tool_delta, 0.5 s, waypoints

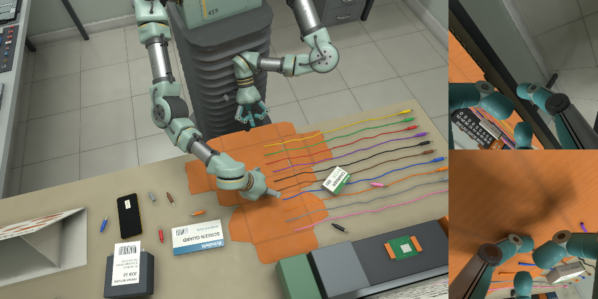R 77 934 358, 46 88 13, 72 -45 52, 13, tips 0 5 143, 16 10 109, -17 9 108. L 48 952 644, 15 77 -62, -18 64 75, 10, tips 0 0 147, 17 -9 108, -17 -10 108. Base. Camera 944, -6 87 49, 100 7 0

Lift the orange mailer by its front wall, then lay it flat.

R503491507500500500489t500492506i500500500m500500500 L499499502501500500499t500500500i499500500m501500501 B500500500
